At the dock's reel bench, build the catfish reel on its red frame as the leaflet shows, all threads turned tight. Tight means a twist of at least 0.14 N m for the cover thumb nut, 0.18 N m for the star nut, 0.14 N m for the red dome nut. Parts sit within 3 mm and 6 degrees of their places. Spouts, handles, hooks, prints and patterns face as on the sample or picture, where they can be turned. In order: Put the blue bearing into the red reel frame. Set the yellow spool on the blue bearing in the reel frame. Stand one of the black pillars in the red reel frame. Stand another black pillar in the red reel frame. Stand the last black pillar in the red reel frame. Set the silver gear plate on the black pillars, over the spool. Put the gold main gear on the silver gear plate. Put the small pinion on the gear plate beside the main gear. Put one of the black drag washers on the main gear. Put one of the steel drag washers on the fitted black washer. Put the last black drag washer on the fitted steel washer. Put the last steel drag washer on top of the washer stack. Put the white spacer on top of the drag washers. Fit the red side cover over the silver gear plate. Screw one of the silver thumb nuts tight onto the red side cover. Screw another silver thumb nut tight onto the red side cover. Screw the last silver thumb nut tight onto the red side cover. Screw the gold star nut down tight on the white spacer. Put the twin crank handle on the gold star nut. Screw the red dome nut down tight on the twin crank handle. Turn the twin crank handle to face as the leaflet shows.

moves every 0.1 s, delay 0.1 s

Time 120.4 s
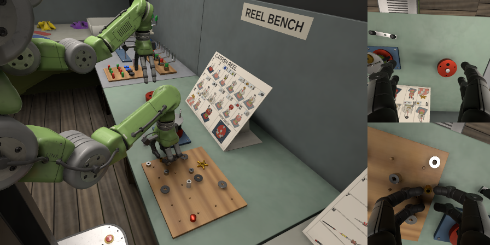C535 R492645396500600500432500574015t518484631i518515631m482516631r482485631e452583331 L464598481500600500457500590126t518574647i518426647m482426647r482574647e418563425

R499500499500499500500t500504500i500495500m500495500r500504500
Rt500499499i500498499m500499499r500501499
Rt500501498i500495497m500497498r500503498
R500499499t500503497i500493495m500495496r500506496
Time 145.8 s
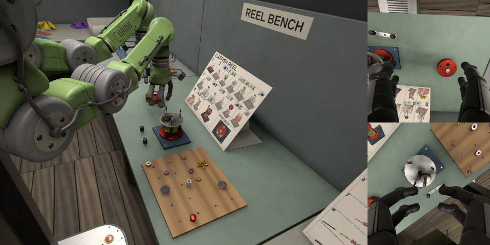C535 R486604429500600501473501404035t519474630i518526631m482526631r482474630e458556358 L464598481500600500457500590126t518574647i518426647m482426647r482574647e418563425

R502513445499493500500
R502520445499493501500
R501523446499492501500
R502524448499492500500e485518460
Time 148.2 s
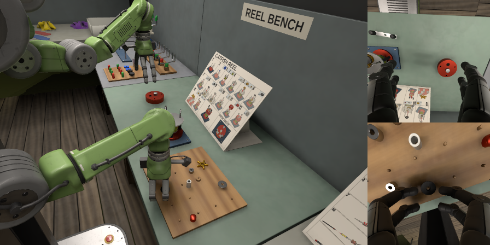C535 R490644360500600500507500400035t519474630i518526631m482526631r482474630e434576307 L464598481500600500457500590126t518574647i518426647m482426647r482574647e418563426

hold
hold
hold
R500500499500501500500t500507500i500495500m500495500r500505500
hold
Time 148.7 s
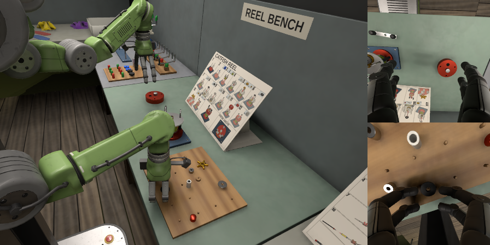C535 R490644360500600500507500400035t519474630i518526631m482526631r482474630e434577307 L464598481500600500457500590126t518574647i518426647m482426647r482574647e418563426

Ri500495500m500495500r500505500
R499500500500499500500i500495500m500495500r500505500
Rt500496500i500495500m500495500r500505500
Rt500497499i500498499m500499499r500501499
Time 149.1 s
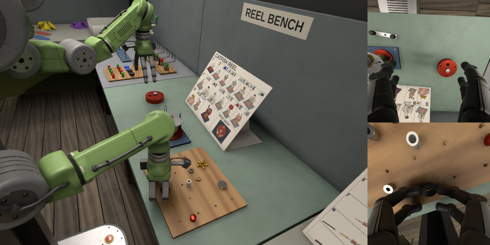C535 R490644360500600500506500400024t519481631i518521631m482520630r482479630e434577307 L464598481500600500457500590126t518574647i518426647m482426647r482574647e418563426

Rt500501499i500496498m500497498r500503498
Ri500497498
Rt500504499i500495498m500496499r500504499
R499498499t500504499m500496499r500504499
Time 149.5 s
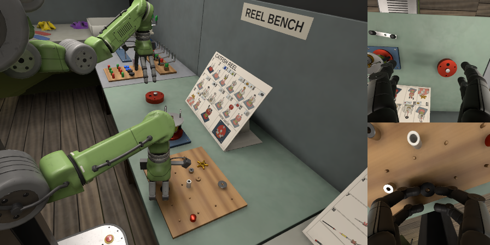C535 R490645360500600500507500400024t519479630i518518630m482517629r482483629e434577307 L464598481500600500457500590126t518574647i518426647m482426647r482574647e418563426

R499493499i500494499
R499487500t500505499i500493498m500497500r500503500
R499479505500501500500t500506498i500492497m500497499r500503499
R500473513500502500500
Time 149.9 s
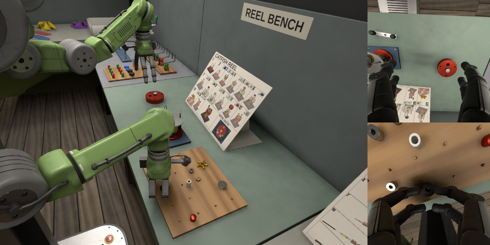C535 R490642360500600500507500400023t519479631i518518631m482513628r482487628e434576307 L464598481500600500457500590126t518574647i518426647m482426647r482574647e418563426

R499470528500504500500
R498469542500506500500i500493497m500500501r500500501
R497470549500507500500t500505498m500501501r500499501
R497472551500508501500i500494498m500502501r500498501
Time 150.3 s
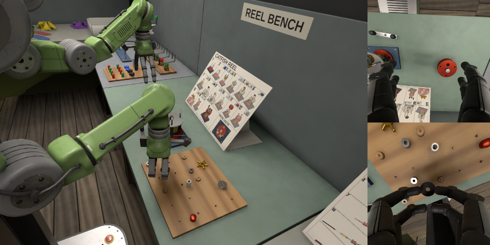C535 R489630372501600500501500400022t519479631i518518631m482511628r482489628e440574313 L464598481500600500457500590126t518574647i518426647m482426647r482574647e418563426

R497472551501508501500t500504498i500495498m500502501r500498501
R497472551501507500500t500503498i500496498m500502501r500497501
R497473550501507500500i500496498m500502501
R497473550501507500500i500497499m500502501r500498501
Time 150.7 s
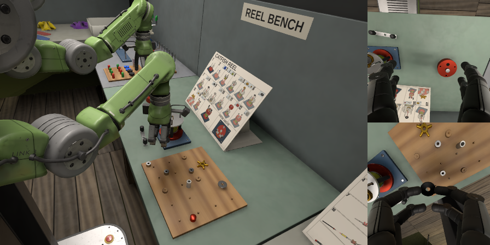C535 R488618394500600499490499401022t519480631i518518631m482513629r482487629e450569329 L464598481500600500457500590126t518574647i518426647m482426647r482574647e418563426

R498473551501508500500
R498474551501508500500i500495498m500499500r500501500
R498479551501507500500t500503498i500494497
R498488548501507500500t500504498i500493497m500498499r500502499
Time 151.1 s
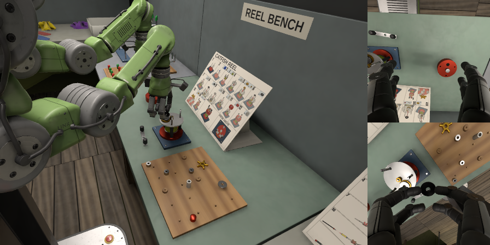C535 R487607417500600499478499402022t519480631i518519631m482514630r482485630e456562348 L464598481500600500457500590126t518574647i518426647m482426647r482574647e418563426

R498502534501505500500i500494497
R499513519502503500500
R500512506t500504499
hold
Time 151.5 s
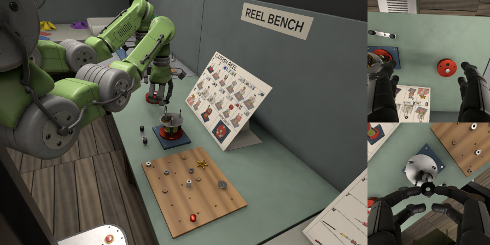C535 R486606433500600499471499404022t519480631i518519631m482513629r482487629e459559362 L464598482500600500457500590126t518574647i518426647m482426647r482574647e418563425

hold
Rt500503498m500501500r500499500
Ri500495498
Rm500502501r500499501
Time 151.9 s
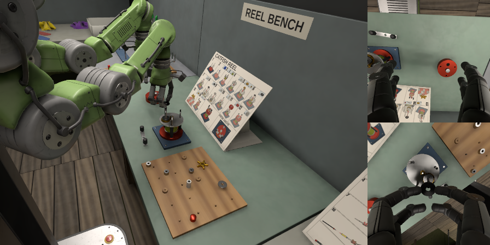C535 R486607433500600500471500404022t519480631i518519631m482513629r482487629e459560362 L464598481500600500457500590126t518574647i518426647m482426647r482574647e418563425

R500500499
R500500499m500499500
Ri500494498r500501500
hold
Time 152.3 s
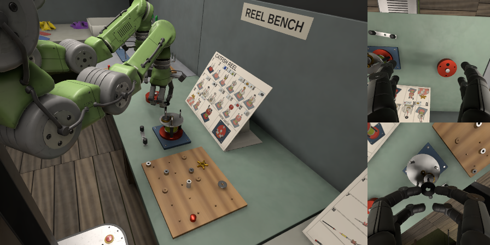C535 R486608433500600500471500404022t519480631i518519631m482514630r482486630e459560362 L464598481500600500457500590126t518574647i518426647m482426647r482574647e418563425

hold
R499503498i500495498m500501500
R499507498r500499500
R499509498t500503499i500496498
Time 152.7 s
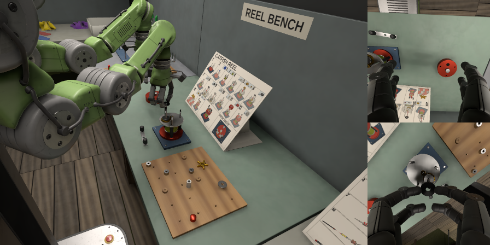C535 R486608433500600500471500404022t519480631i518518632m482513629r482487629e459560362 L464598481500600500457500590126t518574647i518426647m482426647r482574647e418563425

R499510498500500499500
R499515498
R500519499500500500500i500495497
R500521499
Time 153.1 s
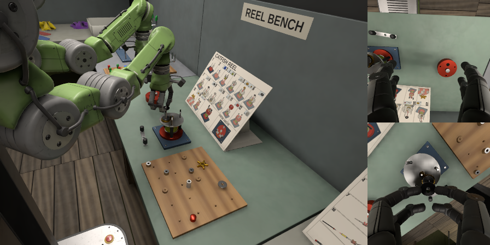C535 R486614433500600500471500404022t519480631i518519632m482514629r482486630e459563361 L464598481500600500457500590126t518574647i518426647m482426647r482574647e418563425

R500520499r500501500
R499516499i501494498m500499500
R499510499i501494497r500501499
R499504499
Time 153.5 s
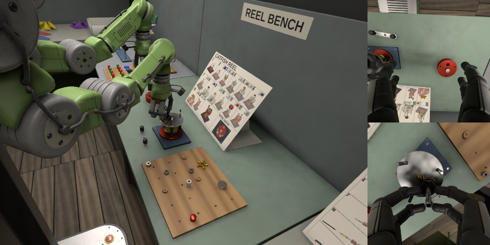C535 R486622433500600500471500404022t519480631i518519631m482514629r482486630e459566361 L464598481500600500457500590126t518574647i518426647m482426647r482574647e418563425

R499501498
Ri501494498
hold
Ri501496499
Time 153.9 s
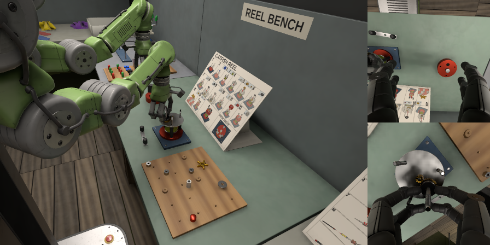C535 R486623433500600500471500404022t519480631i518519631m482513629r482487629e459567361 L464598481500600500457500590126t518574647i518426647m482426647r482574647e418563425

Rt500501500i500499500
Rt500499500i500501500m500501500
Rt500498500m500502500r500498500
R500500499t500497500i500503500m500503500r500497500
Rt500497500i500503500m500503500r500496500
Rt500496500i500505500m500504500r500495500
Rt500499500i500502500m500507501r500494501
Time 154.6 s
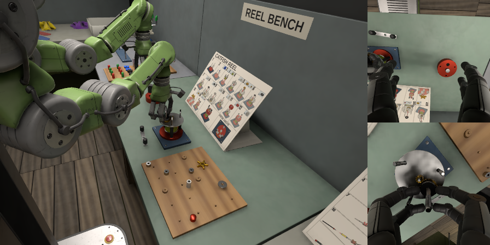C535 R486624433500600500471500404027t519477631i518521631m482515629r482484629e459567361 L464598481500600500457500590126t518574647i518426647m482426647r482574647e418563425

hold
Rr500496502
Rt500501499
hold
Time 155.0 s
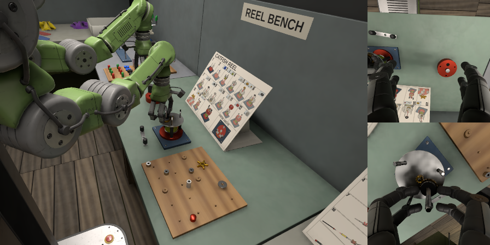C535 R486624433500600500471500404030t519476631i518523631m482522630r482478631e459567361 L464598481500600500457500590126t518574647i518426647m482426647r482574647e418563425

Rm500501500
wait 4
R499499498
hold
hold
hold
R500491499t500497501i500503500m500503501r500496500
R500481499
R499467499i500503499m500503500r500497500
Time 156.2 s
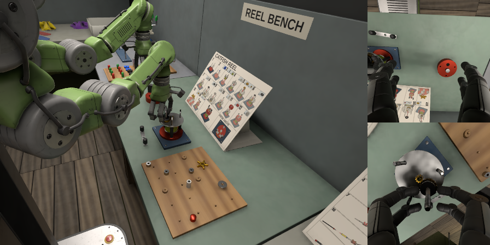C535 R486622433500600500471500404031t519476630i518523631m482523630r482477631e459567361 L464598481500600500457500590126t518574647i518426647m482426647r482574647e418563425

R501459496
R510464484500498500500
R521478470500495500500
R528496459499494500500
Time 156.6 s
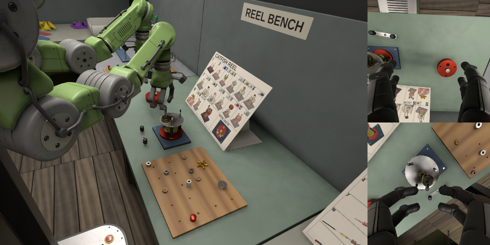C535 R488608430500600501472501404036t519474631i518526630m482526630r482474631e459561360 L464598481500600500457500590126t518574647i518426647m482426647r482574647e418563425

R532508455499493500500
R533515454499493500500
R533517454500493500500
R532518455500493500500
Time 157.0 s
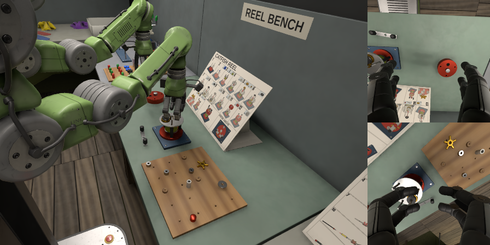C535 R501609413500600500481500402036t519474631i518526630m482526630r482474631e462563348 L464598481500600500457500590126t518574647i518426647m482426647r482574647e418563426

R532517455499493499500
R532517455499493499500
R532518455500493500500
R532518455500493500500
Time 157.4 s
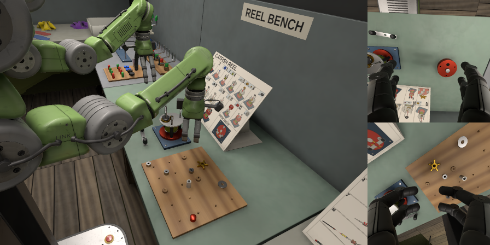C535 R516617394500600500492500400036t519474631i518526630m482526630r482474631e464567338 L464598481500600500457500590126t518574647i518426647m482426647r482574647e418563426

R532518455499493499500
R531519457499494499500
R528521462500494499500
R520520471500496499500
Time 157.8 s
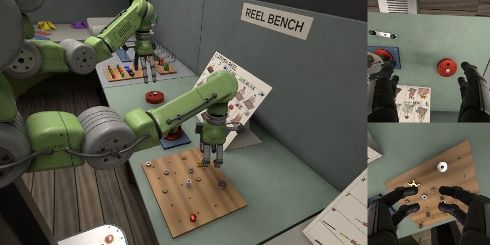C535 R530625375500600500502500400036t519474631i518526630m482526630r482474631e467569331 L464598481500600500457500590126t518574647i518426647m482426647r482574647e418563426

R512517482500497499500
R505510491
R501503497
hold
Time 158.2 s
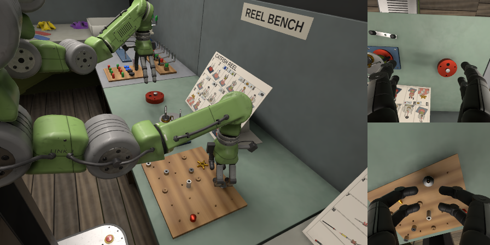C535 R537633367500600500507500400036t519474631i518526630m482526630r482474631e469572329 L464598481500600500457500590126t518574647i518426647m482426647r482574647e418563426

hold
hold
hold
R499509500
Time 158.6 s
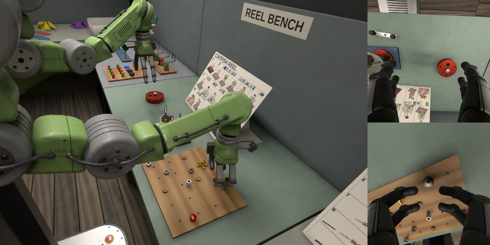C535 R537633367500600500507500400036t519474631i518526630m482526630r482474631e469572329 L464598481500600500457500590126t518574647i518426647m482426647r482574647e418563426

R499519500
R498522499
R499520499
R499516499500500500500
